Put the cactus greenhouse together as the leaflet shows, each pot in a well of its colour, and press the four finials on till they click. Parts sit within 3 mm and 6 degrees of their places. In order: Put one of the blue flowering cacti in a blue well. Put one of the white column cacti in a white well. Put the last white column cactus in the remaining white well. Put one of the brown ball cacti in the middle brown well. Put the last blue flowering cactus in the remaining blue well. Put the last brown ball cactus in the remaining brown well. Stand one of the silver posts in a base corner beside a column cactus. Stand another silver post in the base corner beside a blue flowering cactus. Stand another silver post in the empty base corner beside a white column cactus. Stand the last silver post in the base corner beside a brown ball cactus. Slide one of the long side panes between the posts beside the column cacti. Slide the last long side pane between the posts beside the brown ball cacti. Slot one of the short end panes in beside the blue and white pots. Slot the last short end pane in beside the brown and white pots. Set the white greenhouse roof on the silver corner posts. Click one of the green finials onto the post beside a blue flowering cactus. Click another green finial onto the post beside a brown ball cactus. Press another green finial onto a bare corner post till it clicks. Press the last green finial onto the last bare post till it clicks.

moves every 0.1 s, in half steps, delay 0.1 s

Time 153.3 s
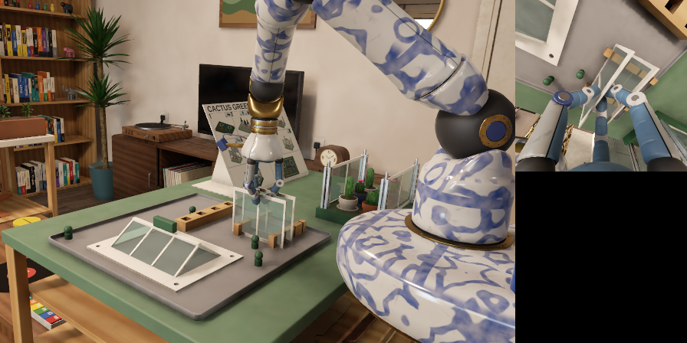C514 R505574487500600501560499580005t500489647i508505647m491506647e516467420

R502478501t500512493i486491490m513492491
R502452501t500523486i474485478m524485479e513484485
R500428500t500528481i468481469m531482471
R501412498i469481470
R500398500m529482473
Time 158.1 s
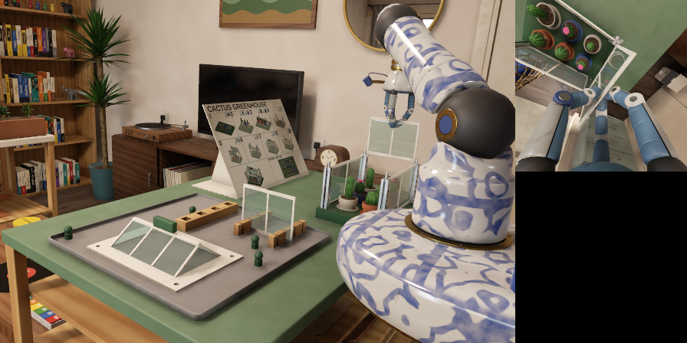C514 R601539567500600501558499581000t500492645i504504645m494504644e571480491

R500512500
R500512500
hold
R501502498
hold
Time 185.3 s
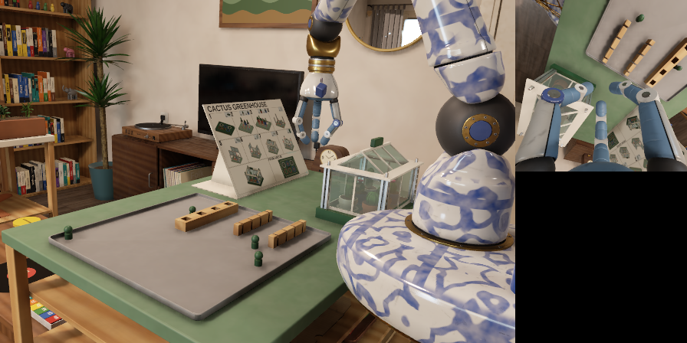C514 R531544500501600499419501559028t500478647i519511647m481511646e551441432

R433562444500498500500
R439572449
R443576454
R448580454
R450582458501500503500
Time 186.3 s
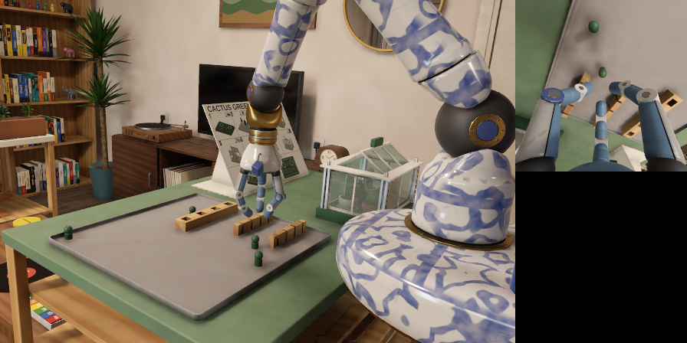C514 R503582476501600500419501558028t500478647i519511647m481511646e526457430

hold
hold
R500500500
hold
hold
R501502498
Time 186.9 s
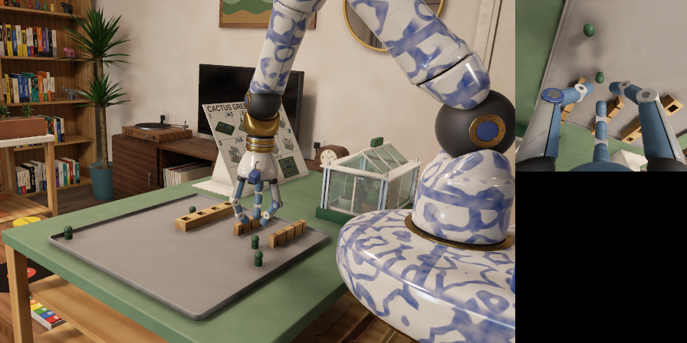C514 R503582477500600500419500558028t500478647i519511647m481511646e527457431

R502514497
R502528492500498500500
R501538494
R501540498
R502534501
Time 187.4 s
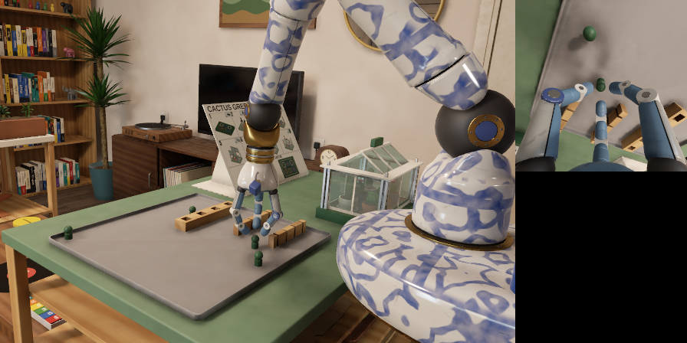C514 R504591475500600500418500557028t500478647i519511647m481511646e523460433

R500524500
R500512500
hold
hold
hold
R500500500t500505500i495497500m504498500
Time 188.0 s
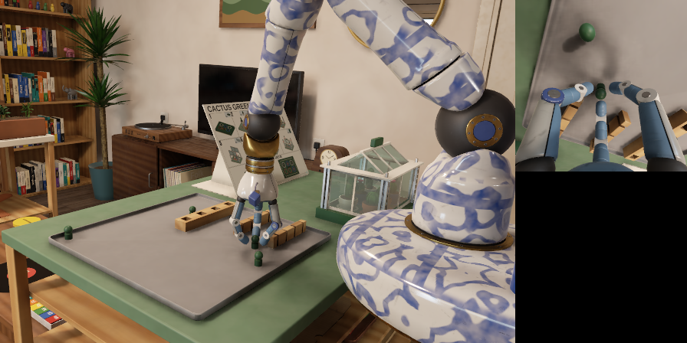C514 R504593475500600500418500557028t500478647i519511647m481511646e522462435

R500502500t500510500i491494500m509495500
Rt500504499i495497498m504497499
Rt500513494i483490490m516491491
Rt500504498i494497497m505497497
Rt500514494i483490491m517491491
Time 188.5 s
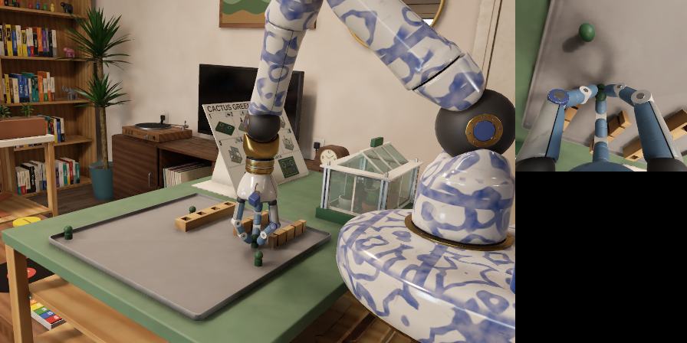C514 R504594475500600500418500557012t500486645i512507645m487507645e522462435

Rt500523487i472484480m528484480
R502496501t500527482i468482473m533481473
R509474505t500526483i469482474
R520448514
R535426524t500520488i475486482m527485480
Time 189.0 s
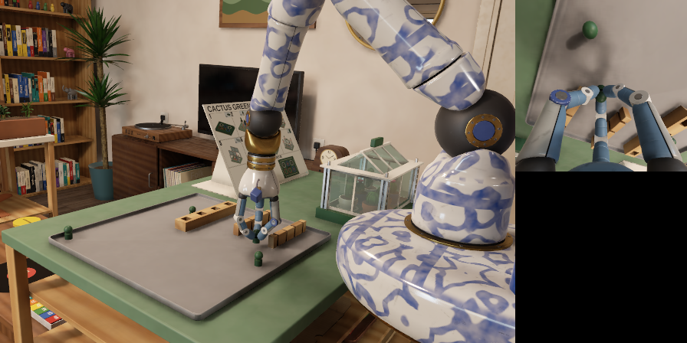C514 R506588477500600500418500557009t500488645i510506645m488507645e525459434

R549416535500498500500
R556414539t500523486i472484478m530483477e554454490
R557414542499498497500t500525483i469483474m533481472e554460490
R555414541499496497500m533481473e556464490
R560414541t500525484
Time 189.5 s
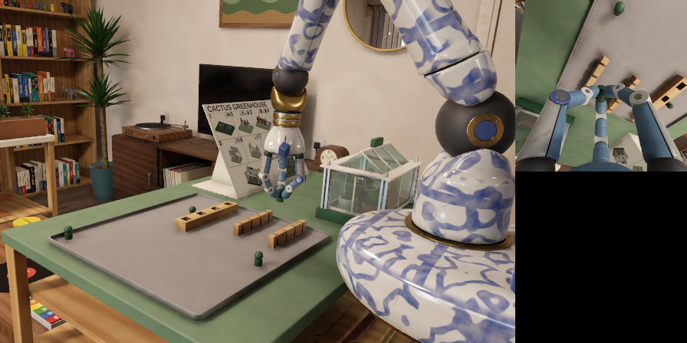C514 R519566486499600500417500556009t500488645i510506645m488507645e541446432

R560414541i470483475
R560416544501498498500
R565424548
R572432552499498497500
R578444556499496497500
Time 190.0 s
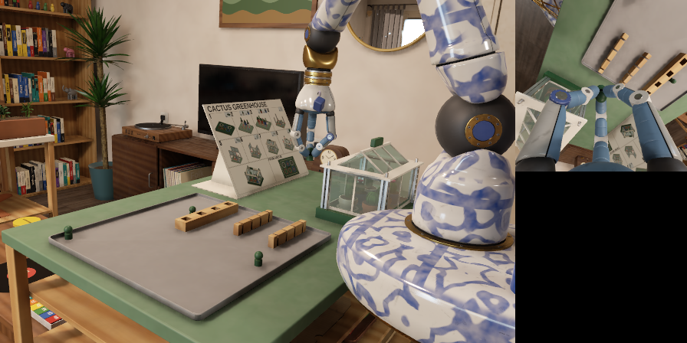C514 R536545498499600500416499554009t500488645i510506645m488507645e556440432

R582458558
R586472563501498498500
R588484564501496498500e493512540
R590492565e489516547
R591498563501496498500
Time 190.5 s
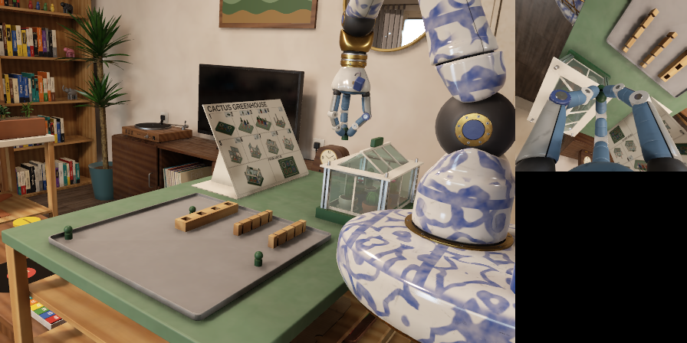C514 R562538516500600499414500551009t500488645i510506645m488507645e558441441

R591502563
R591506563501496498500
R590510565
R589512562502498501500
R589516562502496501500
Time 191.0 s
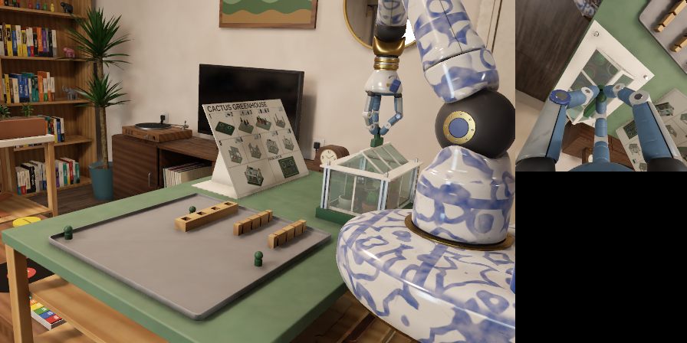C514 R583540531500600499413500549009t500488645i510506645m488507645e560449459

R589520562e525544574
R586524563503496499500
R586528563
R585530560503498499500
R582532558503498499500
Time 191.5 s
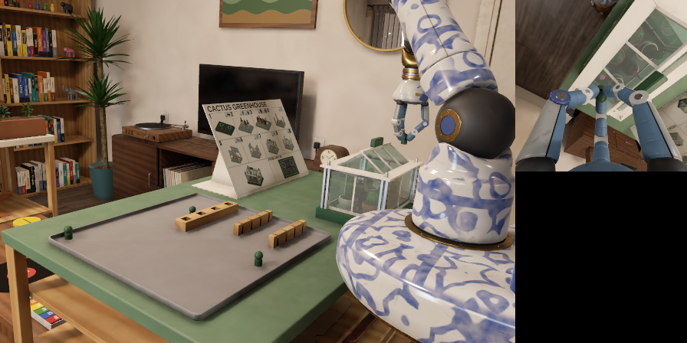C514 R607546548500600499411500546009t500488645i510506645m488507645e571462479

R563534547503498499500
R542534531503498499500
R519522515
Rt499522486i472485479m531482475
Rt499517491i478489486m525486483
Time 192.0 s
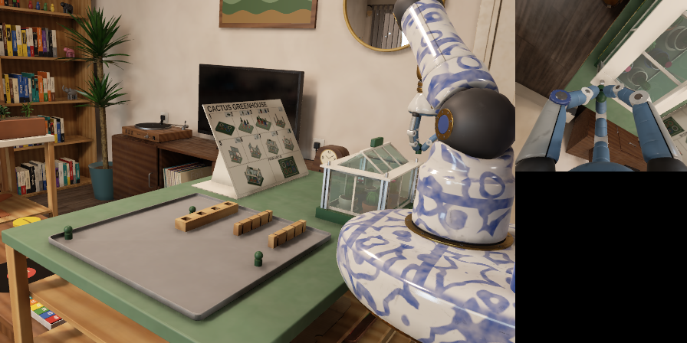C514 R617553555500600500410500545009t500488645i510506645m488507645e579471486

Rt499517491
Rt499517490m525486482
R500500500t499518490
Rt499517490i478489486m524486483
hold
Rt499517491i479490487
hold
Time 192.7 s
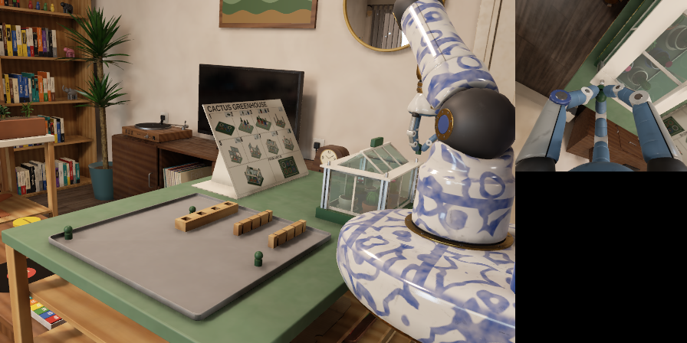C514 R617553555500600500411500545010t500488645i510506645m487507645e578470486

R500500500
R498508499504500500500t499516491i480490487m523487484
R498518496509500500500t499516491
R498520496t499516491i480491488
R498516499t499517490i479490486m524486483
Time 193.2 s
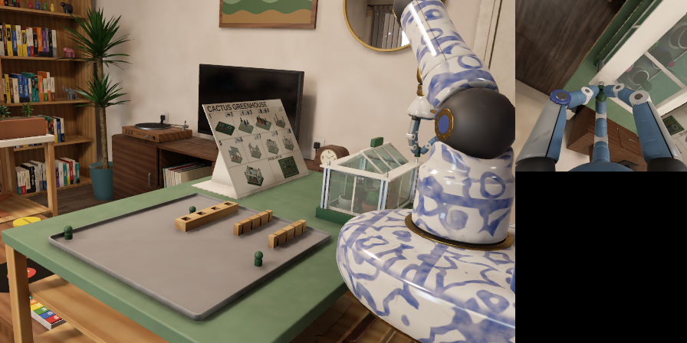C514 R616556555499600504410498544010t500488646i510506646m487507645e578469485

R500510500t499517490
Rt499517490i479490487
Rt499517490
Rt499517490
R500500500t499517490
R500508500t499517490
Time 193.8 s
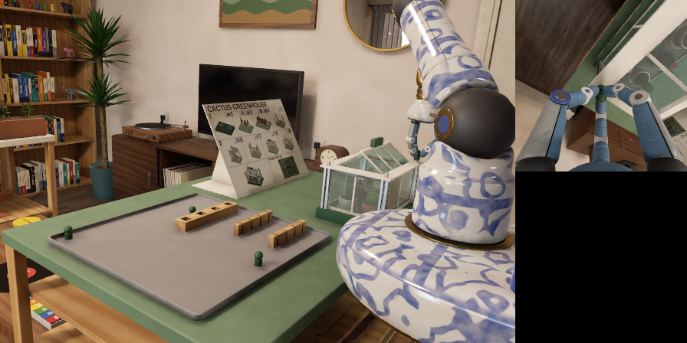C514 R616557555500600504410498545010t500488645i510506646m487507645e578469485

R500516500t499517490
R500520500t499517490e494510506
R500520500t499517490i478489486m525486482
R500520500500500500500t499520488i475487482m529484478
Rt500523485i470482475m530483476
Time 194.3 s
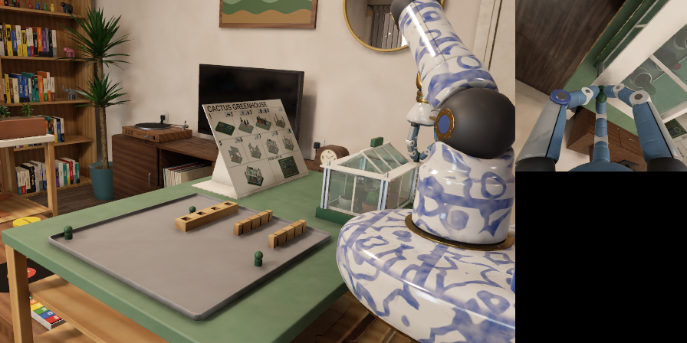C514 R617559555500600505411498545008t500489645i510506645m488507645e577470486

Rt500524484i469482474m531482475
Ri469482473m531482474
R499508502
R499500502
R500494500
R498490499
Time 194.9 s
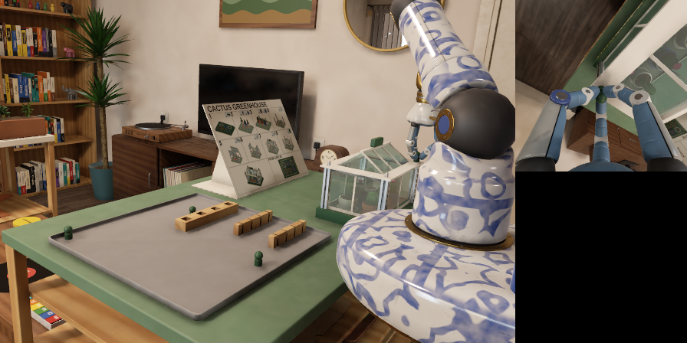C514 R616559555500600504411498545008t500489644i510506645m488507645e577470486

R498488499t500519488i474485480m527485481
R500492500m526485481
Rt500522486i472484477m529483477
Rt500525484i469482473m532481474
hold
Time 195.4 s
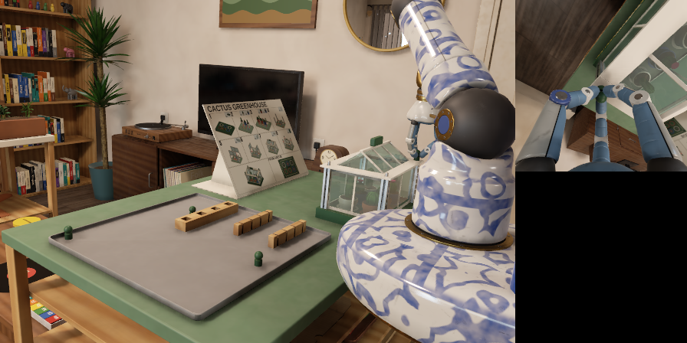C514 R616558555500600504411498545008t500489645i510506645m488507645e577470485

hold
R500504500
R500510500
R500508500
hold
Rt500523486i471484477m530483477
Rt500517490i477488484m523486484
Rt500513493i482490489m518489489
Rt500505498i493496497m507496497
R500500500t500500499i500500499m501500500
Rt500499500i501500500m499500500
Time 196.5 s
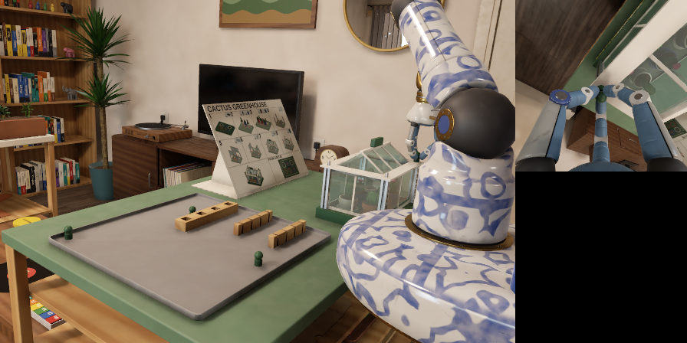C514 R616559555500600504411498545010t500487645i511506646m487507646e577470486

Rt500499499i501501499m499501499
Rt500498499i501501499m499501499
Rt500497500i502502500m498501500
R498494499m498501500
R496472495t500499500i501501500m499500500
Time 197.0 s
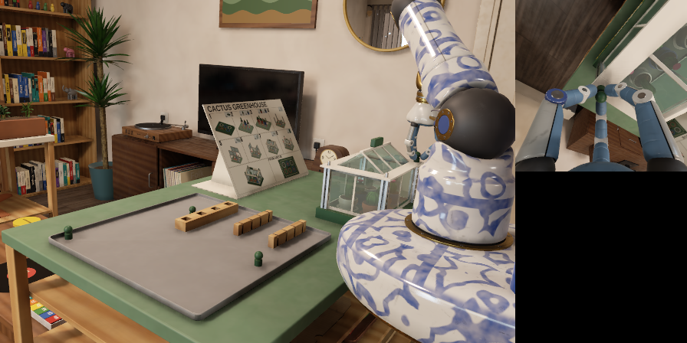C514 R616559555500600504411498545017t500484645i514508645m484509645e577470486

R489452487500502500500t500499500i502501500
R463456463500510500500i502501500
R434472442499518497500t500497501i503501501m499501501e441448446
R418480430499522497500i503501501e434446435
R415484426498522499500t500497501i502501501m498501501e439450429
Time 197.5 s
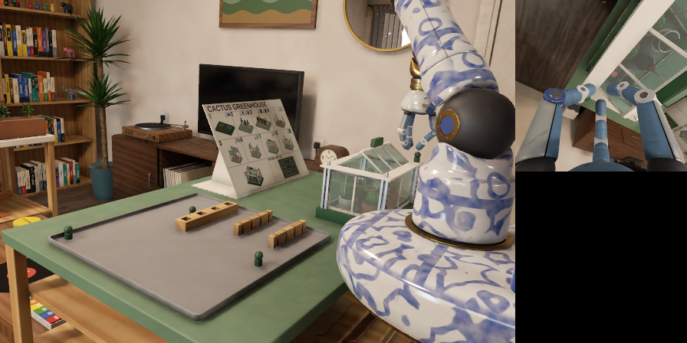C514 R604550544501600505416498554022t500481646i516509646m483509646e567458474

R416486425498522499500t500498501
R415488426498522499500
R415490426498524499500i501501500
R415492426498524499500m500501500
R415492426499522497500e468472422
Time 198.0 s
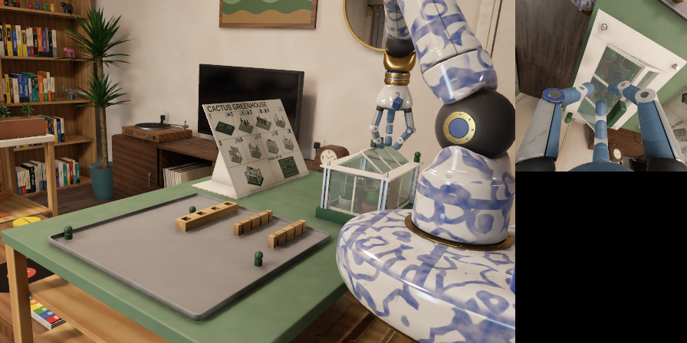C514 R582547524503600505429498570025t500479646i518510646m482510646e557447453

R414494425499522497500
R414498425498522499500
R416500425498522499500
R416500425498524499500e491486431
R414500425499524497500
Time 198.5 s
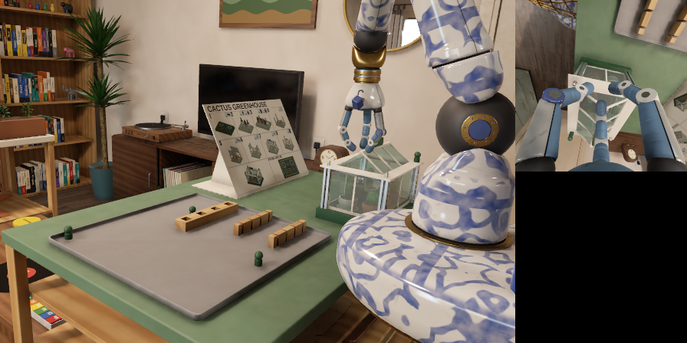C514 R560546505506600505445499583026t500479646i518511646m482511646e553441432

R414504425499522497500
R415510426500522500500
R417520427500522500500e474508448
R419528428501522498500e459516451
R420538431501520498500e454520455
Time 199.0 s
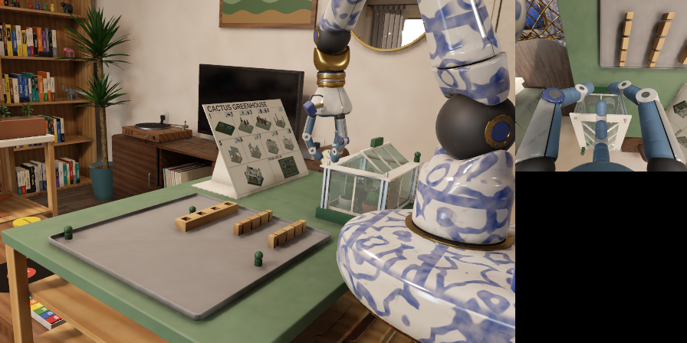C514 R538550485510599505463499593026t500479646i518511646m482511646e547441417

R425546434500520500500e451526461
R430556437500518500500
R431564440500518500500
R431568440500518500500
R432568441500518500500
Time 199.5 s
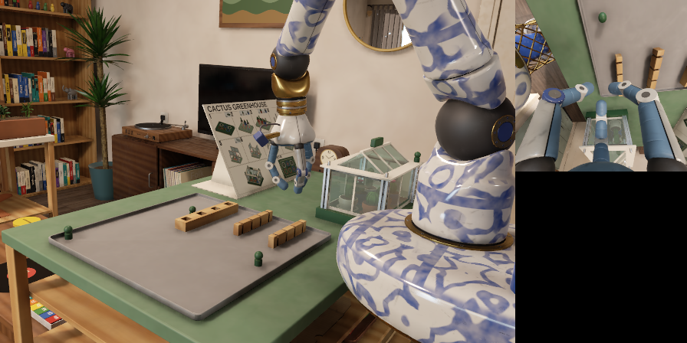C514 R519565469513599505480498598026t500479646i518511646m482511646e533451407

R434568442502516501500
R435566445501516503500e453550466
R448560454501514503500
R465552469499508502500
R482532483499504502500
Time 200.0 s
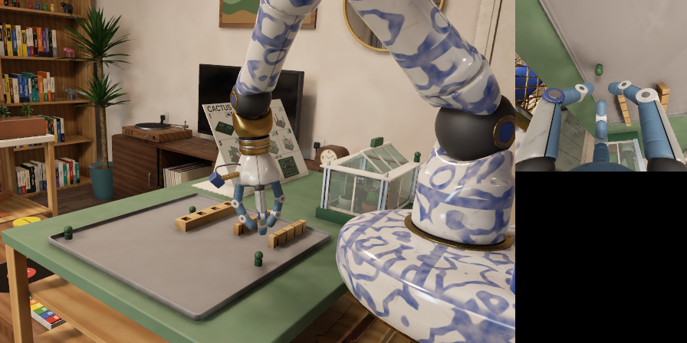C514 R505581456514599505493496600026t500479646i518511646m482511646e521463399

hold
hold
hold
hold
R504514500
